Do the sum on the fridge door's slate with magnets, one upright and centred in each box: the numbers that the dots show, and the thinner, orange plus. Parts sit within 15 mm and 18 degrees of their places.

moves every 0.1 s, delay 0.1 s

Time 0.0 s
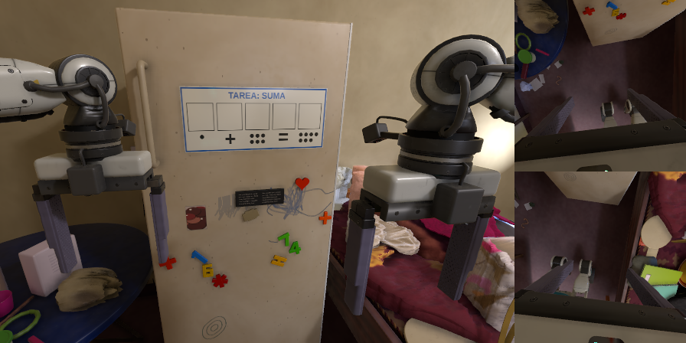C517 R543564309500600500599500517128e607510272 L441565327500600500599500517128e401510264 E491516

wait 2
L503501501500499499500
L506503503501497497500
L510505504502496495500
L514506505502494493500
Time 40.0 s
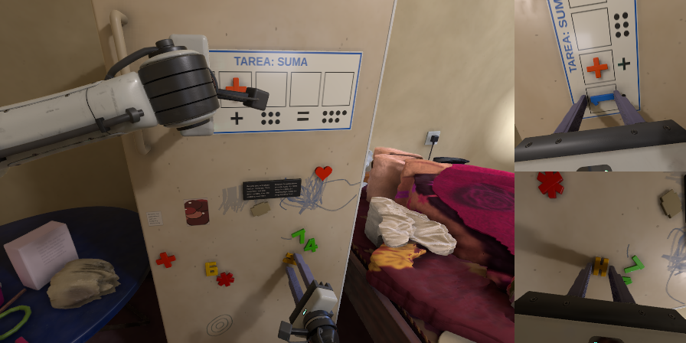C522 R522628380485500599540409507040e588603269 L468508374485502599500600498065e408526287 E498522

hold
L500500502
hold
L500502501
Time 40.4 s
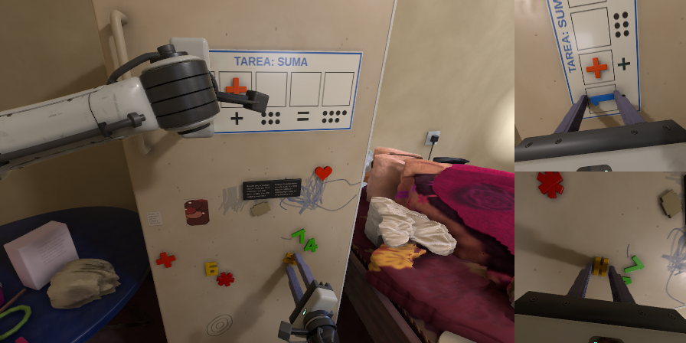C522 R522628380485500599540409507040e588603269 L468508375485501599500600499065e408526287 E498522

L500504501
L500504500
hold
L500501500
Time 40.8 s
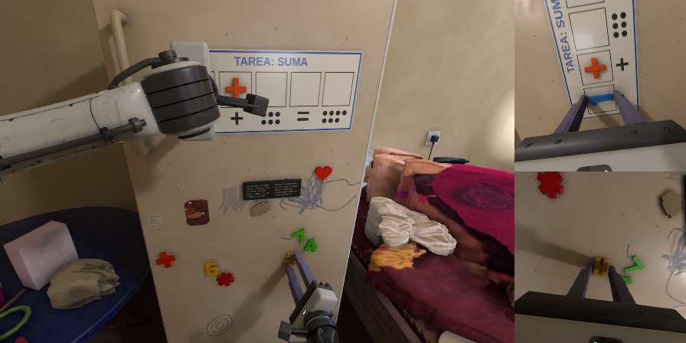C522 R522628380485500599540409507040e588603269 L468509374485501599500600499065e408527287 E498522

L500501499
hold
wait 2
R499499501
R499499502500500501500
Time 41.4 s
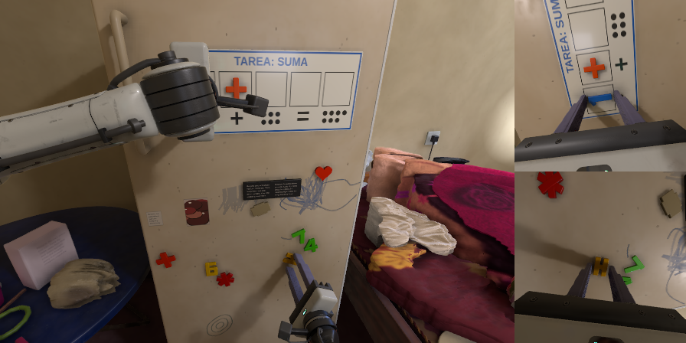C522 R522628380485500599540409507040e588603269 L468509374485501599500600499065e408527287 E498522

R499499504
R499500506500500500497
R499500505
R499500503
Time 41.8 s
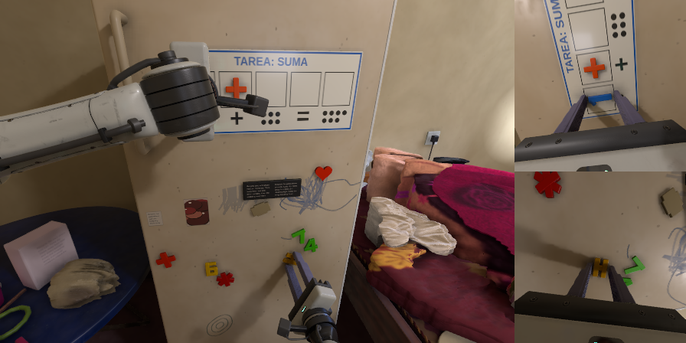C522 R522628382485500599541409506040e587603270 L468509374485501599500600499065e408527287 E498522

hold
R500500501500500501497
hold
R500500500500500500497
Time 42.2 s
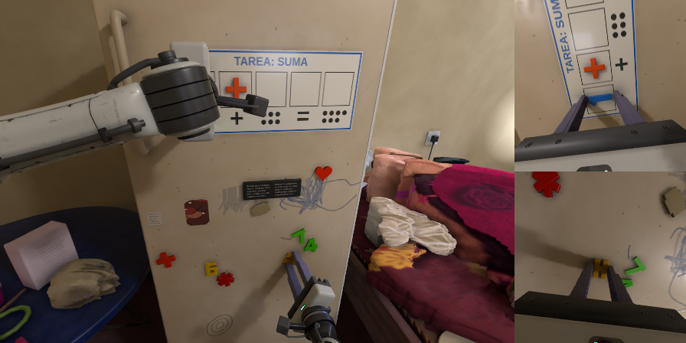C522 R522628383485500599541409507034e586603270 L468509374485501599500600499065e408527287 E498522

hold
R500501500500500500497
R500500500
hold
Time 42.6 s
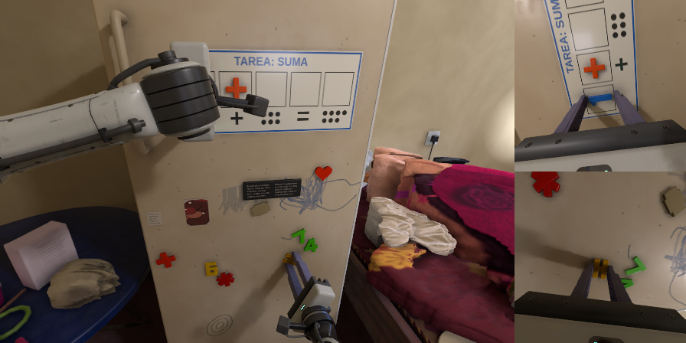C522 R522628383485500599542409506032e586603270 L468509374485501599500600499065e408527287 E498522

hold
R501499490 L501500491
R503495481500500499500 L501504481
R504476477500500497500 L495520476e487506496
R504455479501500495500 L488541477500500500488e480516495
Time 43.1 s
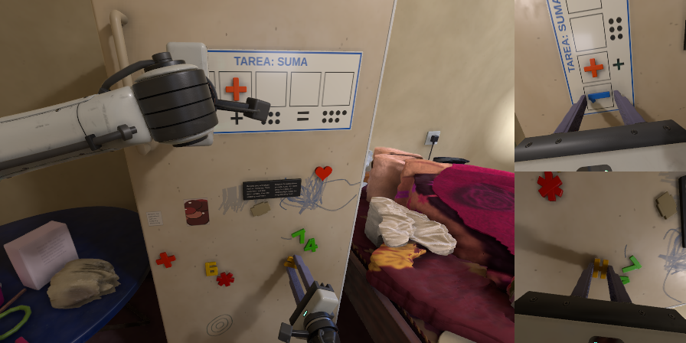C522 R522626377485501599540409507032e589603268 L468511369485501599500600499065e407527287 E498522

R502441485501500494500e525478504 L485555483e479525496
R501435493501500493500e519474510 L487560490e483529498
R501434497502500493500e514473513 L489563494e487531499
R501434498502500494500e511472514 L491564496e491532499
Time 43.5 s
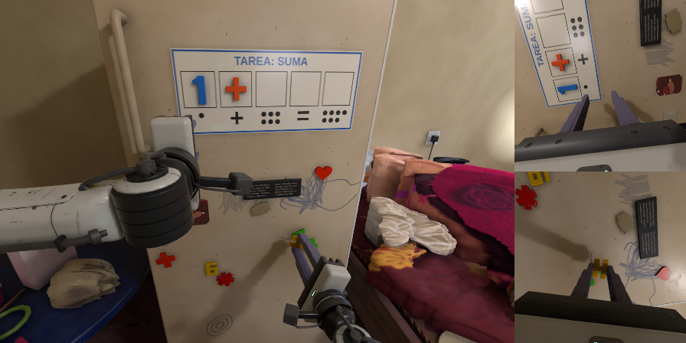C522 R523599372485501599531405506032e599595269 L462535362486501599500600499053e398537285 E498522

R500435499501500494500e508471515 L492564497e494532499
R500435499501500493500e505469516 L494564498e497532499
R500434500502500493500e503468516 L495564499e500532499
R500435501502500494500e501466516 L497564500500500500500e503532499
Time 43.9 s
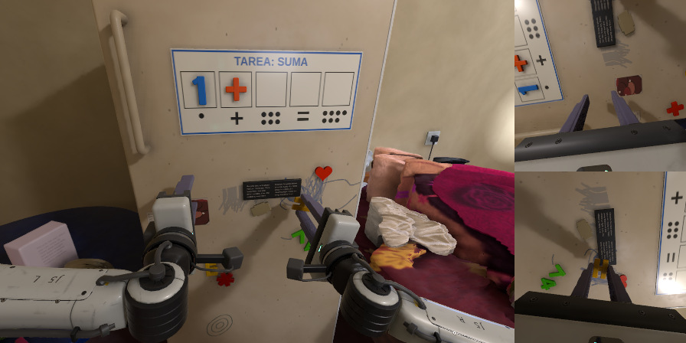C522 R524570371485501599521402504032e603582276 L459564361485501599500600499053e395551284 E498522

R500435501501500494500 L498564500e506532499
R500435501501500493500 L499564500e509532499
R499435502501500493500 L501564501500500500500e512532499
R499435503501500494500 L503563502e516532499
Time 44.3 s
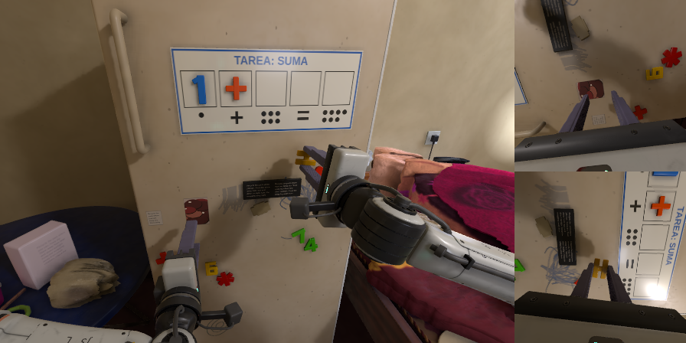C522 R524541372485500599511401502032e603565283 L458592361485500599500600500053e398565284 E498522

R500435506501500494500 L504564504e519532498
R499438509501499494500 L506562505e522532497
R498451515501500495500 L508554509e524528498
R497468519501500497500 L509542513e524522499
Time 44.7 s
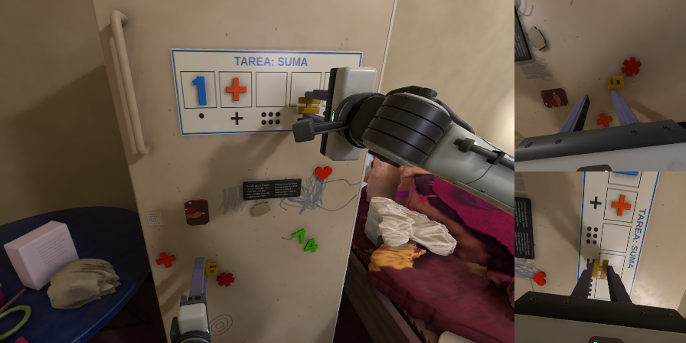C522 R523513375485501599502400501032e599548288 L461620363485500599500600500053e406580283 E498522

R497484517 L506524513499500499500e516511500
R499495511501500500500 L501508510
R499500505 L499501506
R500501503
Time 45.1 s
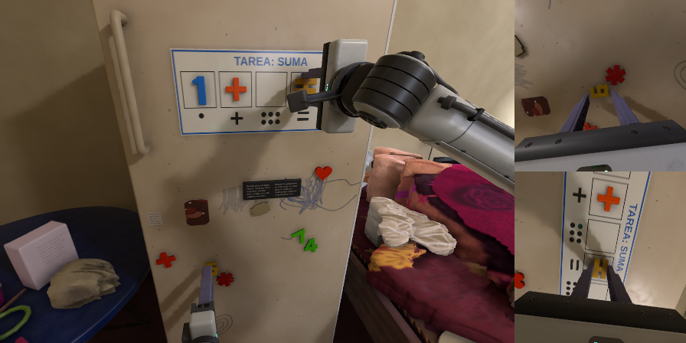C522 R522507381485500599500400500032e594543290 L463629368485500599501600500053e414586283 E498522

hold
hold
hold
R500500500500500500510
hold
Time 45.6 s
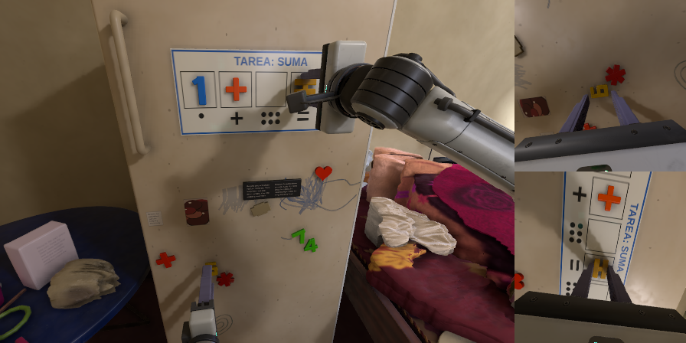C522 R522508382485500599500400500032e594543290 L462629368485500599501600500053e413586283 E498522

hold
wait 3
R501500500
R503500500499500500500
R502501501
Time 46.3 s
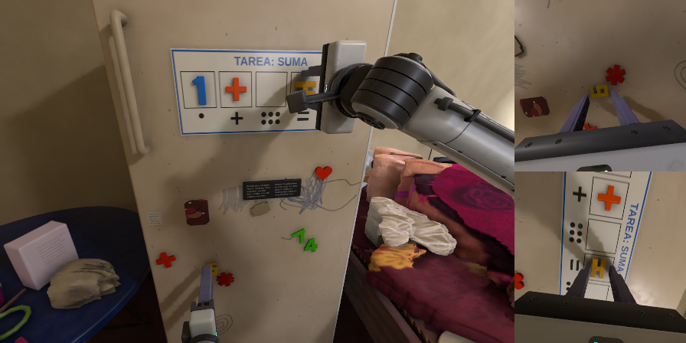C522 R522507382485500599500400500042e594543290 L462629368485500599501600500053e413586283 E498522

R501501502
R499501503
R499501502
R500501501
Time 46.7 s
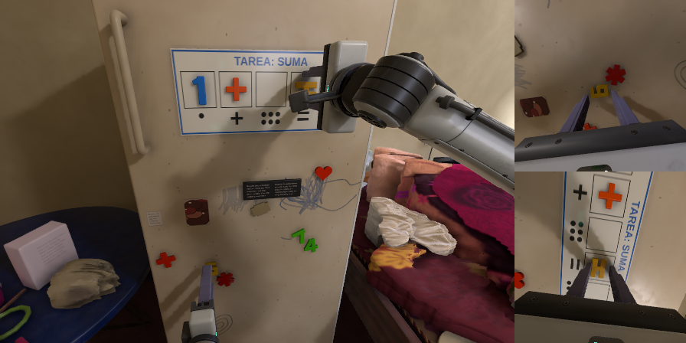C522 R523508382485501599500400501042e594543290 L462629368485500599501600500053e413586283 E498522

R500501501
R500502501
R500504501
R500504500499500499500
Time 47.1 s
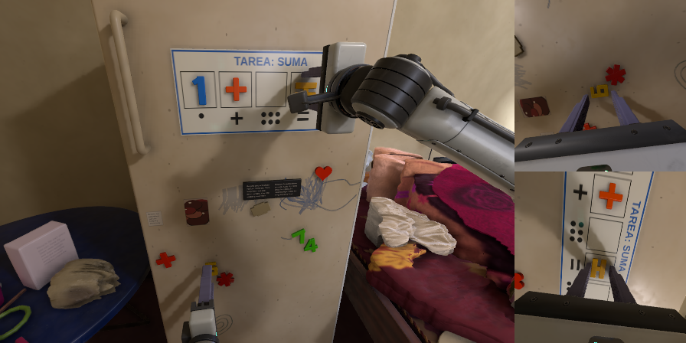C522 R522508383485501599500400501042e594543290 L462629368485500599501600500053e413586283 E498522

hold
hold
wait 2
R501501500
R501503500
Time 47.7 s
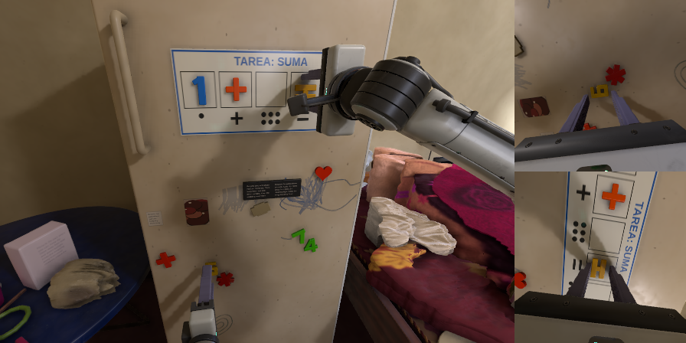C522 R522509383485502599499400502042e594543290 L462629368485500599501600500053e413586283 E498522

hold
hold
hold
R499498500
R499496499
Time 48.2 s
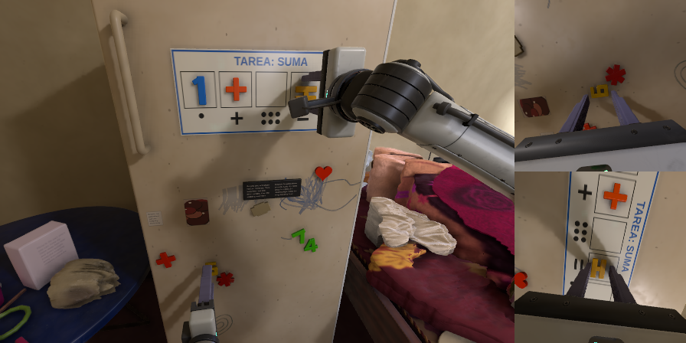C522 R523510383485502599499400502042e594544290 L462629368485500599501600500053e413586283 E498522

R499495497499500500500
R500496497
R501496496
R501497496
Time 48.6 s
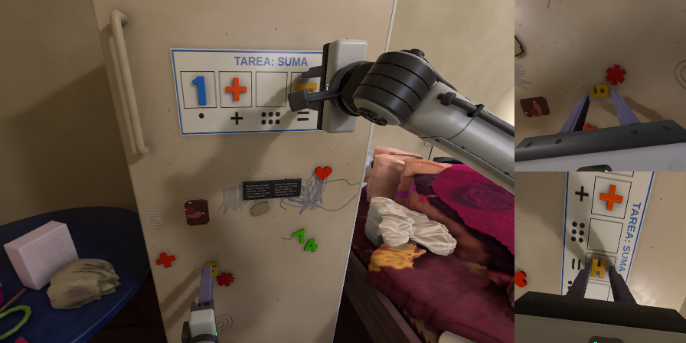C522 R522508382485503599499400503042e594543290 L462629368485500599501600500053e413586283 E498522

hold
R500500500
R499501505
R499501509
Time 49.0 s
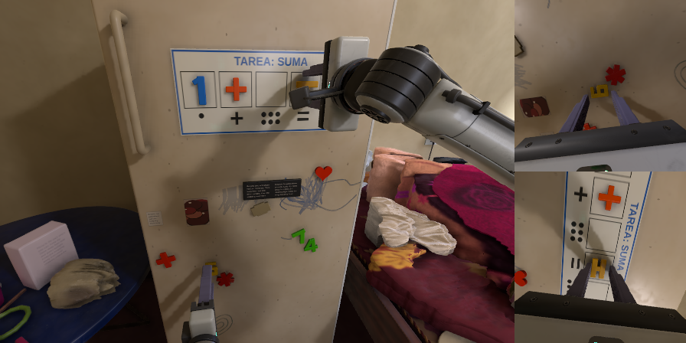C522 R523508381485503599499400503042e594542290 L462629368485500599501600500053e413586283 E498522

hold
R500500500
hold
R500500499
R500500499501500500500
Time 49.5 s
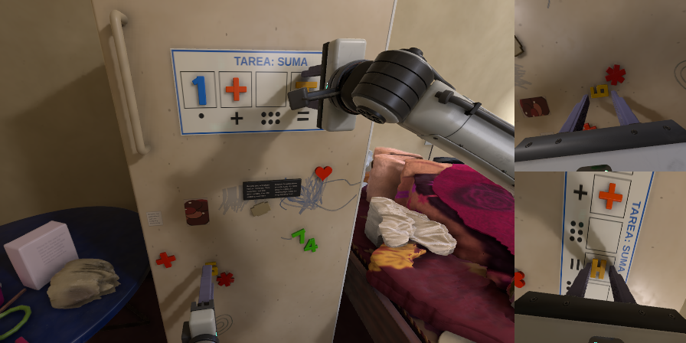C522 R522508383485503599499400503042e593542290 L462629368485500599501600500053e413586283 E498522

R500500500
R500501501
R499501502
hold
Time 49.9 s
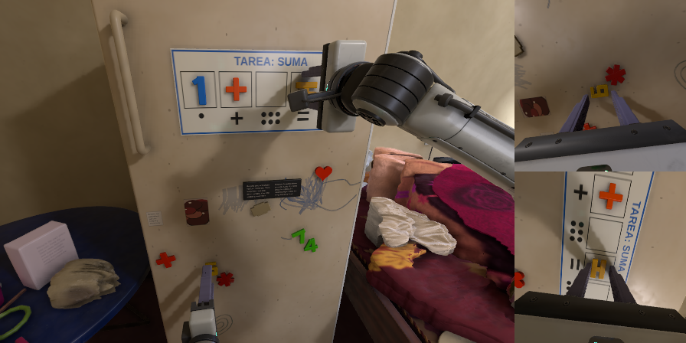C522 R522508382485502599499400502042e593543290 L462629368485500599501600500053e413586283 E498522

R499501502
R500503501
R500504501
R500504501
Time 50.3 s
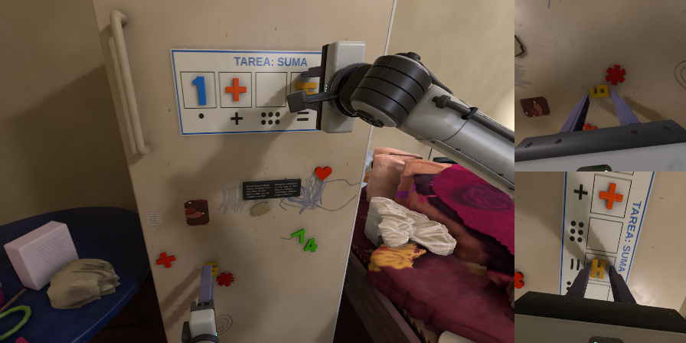C522 R522508383485502599499400501043e593543291 L462629368485500599501600500053e413586283 E498522

hold
R500502500
hold
hold
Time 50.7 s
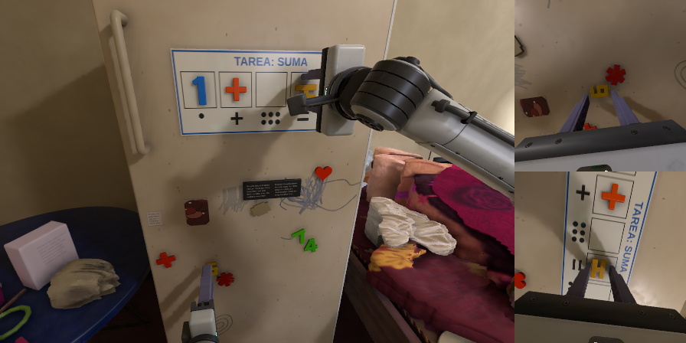C522 R522509383485502599499400502042e594544290 L462629368485500599501600500053e413586283 E498522

hold
R500501501
R501502501
hold
hold
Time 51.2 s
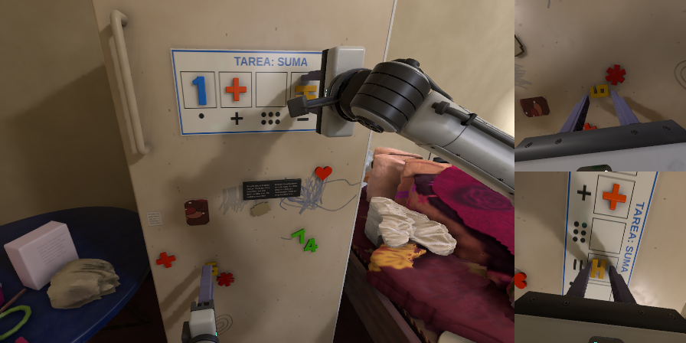C522 R522510383485502599499400502043e594544290 L462629368485500599501600500053e413586283 E498522

hold
R500499500
R500498499499500500500
R500496498
R501495497499500500500
R501496496
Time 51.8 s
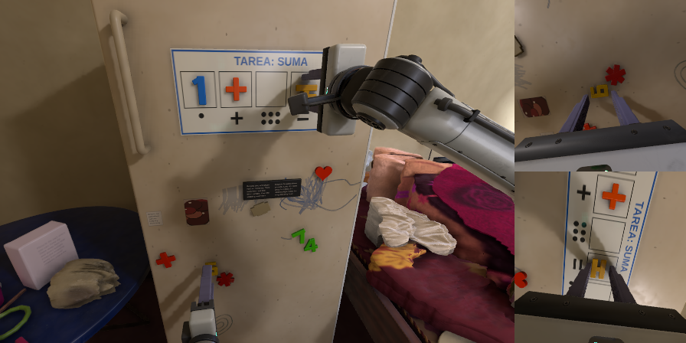C522 R523509382485503599499400502042e594543290 L462629368485500599501600500053e413586283 E498522

R501497496
hold
hold
R499500505
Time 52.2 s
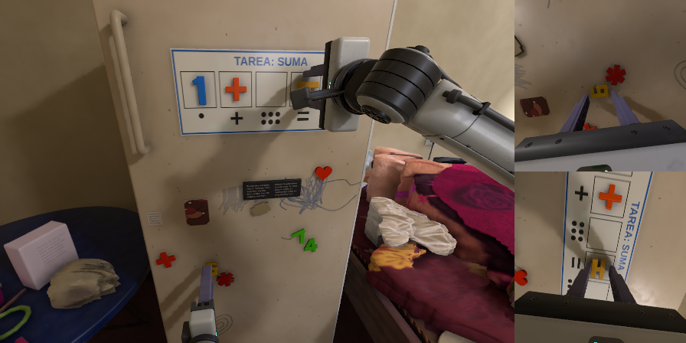C522 R523508381485503599499400503042e594542290 L462629368485500599501600500053e413586283 E498522

R498500509
hold
R499500501
R500501500
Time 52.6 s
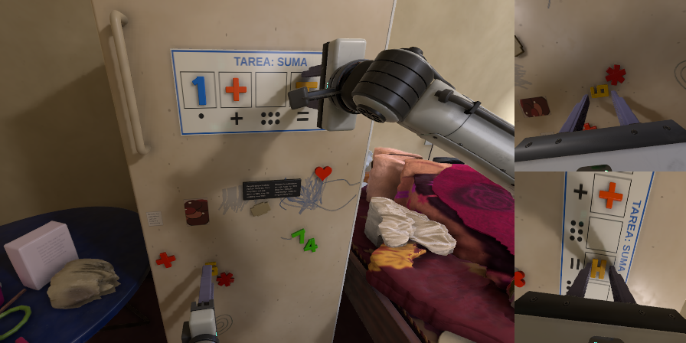C522 R523508383485503599499400503042e593542291 L462629368485500599501600500053e413586283 E498522

hold
hold
R499501500501500500500 L500500500
R499501501
R500500502501500500500
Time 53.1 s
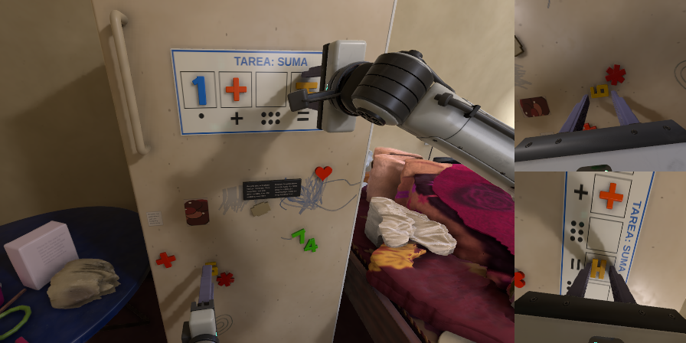C522 R522508383485502599499400502042e593543290 L462629368485500599501600500053e413586283 E498522

R500500502
R500501503
R500502502
R500504502
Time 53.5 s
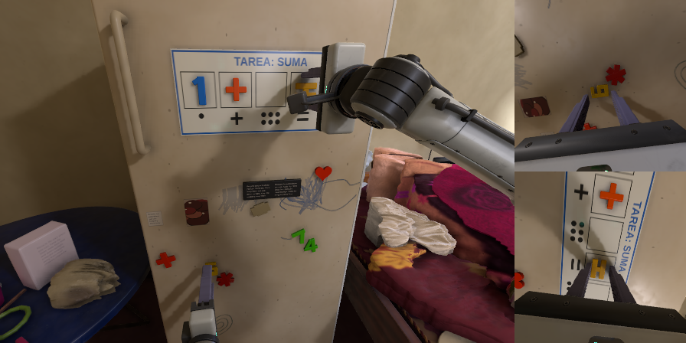C522 R522508383485501599499400501042e593544291 L462629368485500599501600500053e413586283 E498522

hold
R500504501
hold
hold
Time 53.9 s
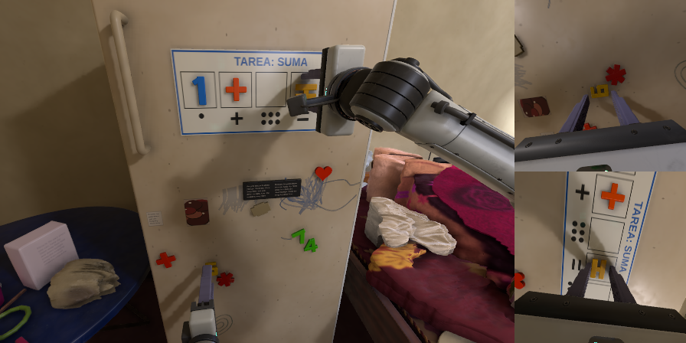C522 R522509383485501599499400501043e594544290 L462629368485500599501600500053e413586283 E498522

R501502501
hold
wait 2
R500502501
R500503501
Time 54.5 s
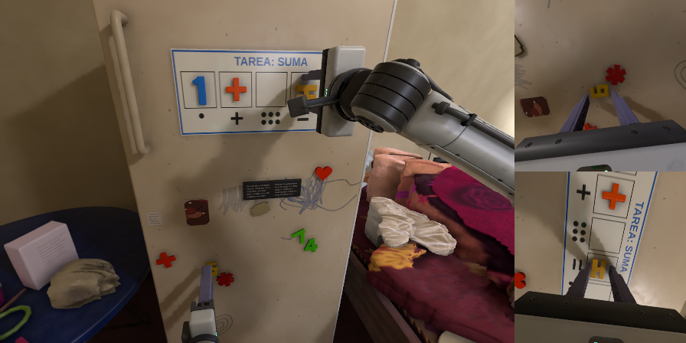C522 R522509383485501599499400501043e594544290 L462629368485500599501600500053e413586283 E498522

R500503501
hold
hold
R500500500498500500500
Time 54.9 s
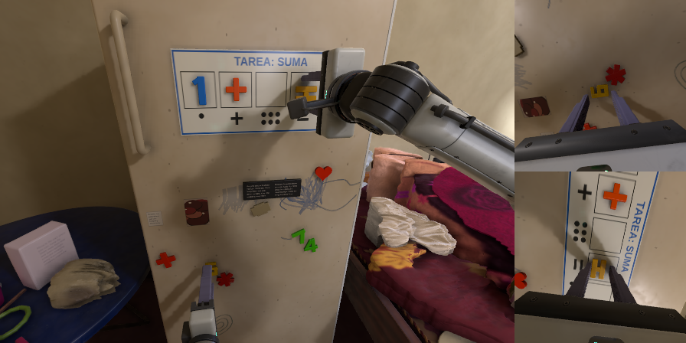C522 R523510383485501599499400501043e594545290 L462629368485500599501600500053e413586283 E498522

R500498499
R500495498498500500500
R500494497
R500495496
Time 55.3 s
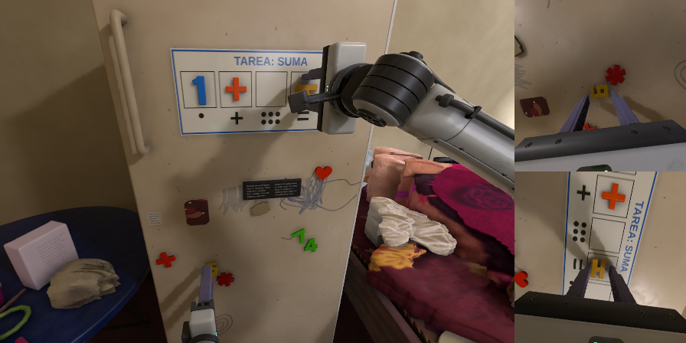C522 R523509382485504599499400504042e594543290 L462629368485500599501600500053e413586283 E498522

R500497496
hold
hold
R499500505
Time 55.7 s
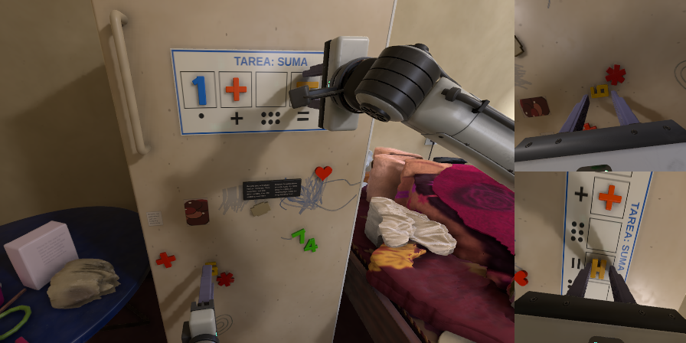C522 R523508381485504599499400504042e594542290 L462629368485500599501600500053e413586283 E498522

R499501510
R499501506
R500502501
R500501500
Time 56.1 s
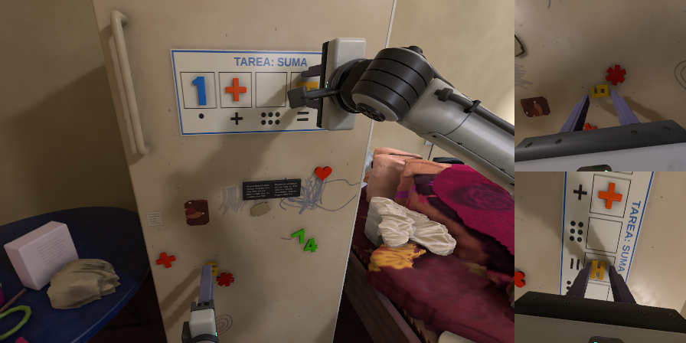C522 R522508383485504599499400503043e593543291 L462629368485500599501600500053e413586283 E498522

R500501500
R500501500501500500500
R500501500502500500500
R500501501
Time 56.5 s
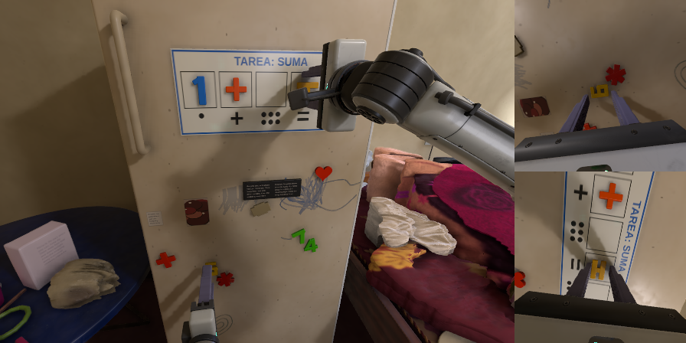C522 R522508383485503599499400503042e593543291 L462629368485500599501600500053e413586283 E498522

R499500502
R499500502
R499501503
R500503503
R500504502
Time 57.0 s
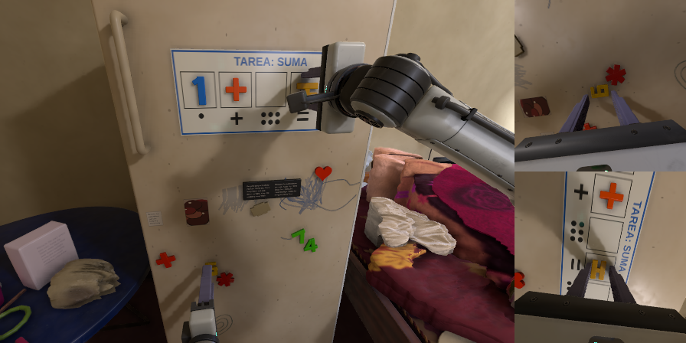C522 R522508383485502599499400502042e593544291 L462629368485500599501600500053e413586283 E498522

hold
R500504501
R500504501
R500503501
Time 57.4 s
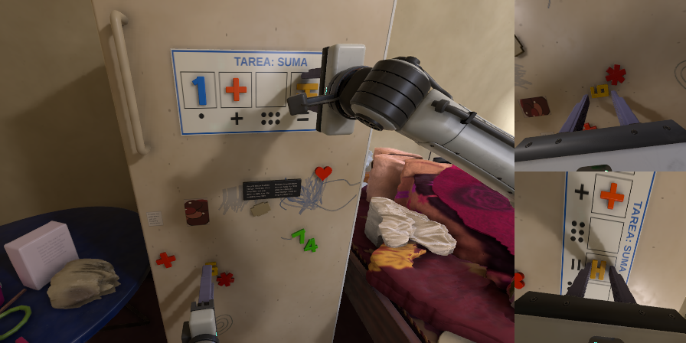C522 R522509383485501599499400501043e593544291 L462629368485500599501600500053e413586283 E498522

hold
hold
hold
R500503501
R500504501
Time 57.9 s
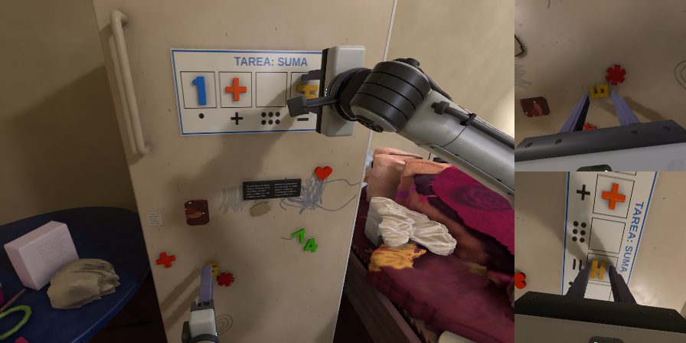C522 R522509383485501599499400501043e593544291 L462629368485500599501600500053e413586283 E498522

hold
hold
hold
R500499500499500500500
R500496499498500500500
